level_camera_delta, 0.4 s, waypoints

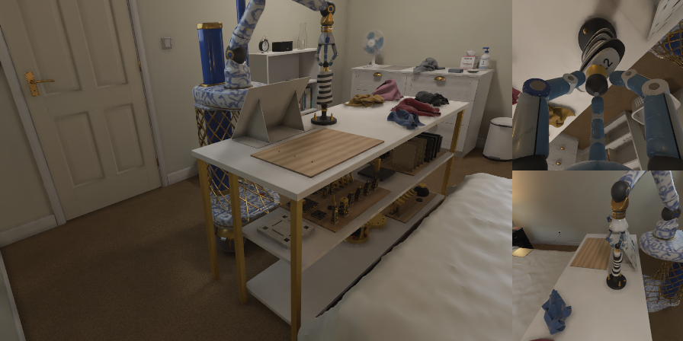R 356 171 1747, 0 100 0, -78 0 62, 36, tips 0 -26 146, 22 13 146, -23 13 146. Base. Camera 1249, -2 40 92, 100 5 0

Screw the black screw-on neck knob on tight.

R500501499500500500490t500505500i496498500m504498500
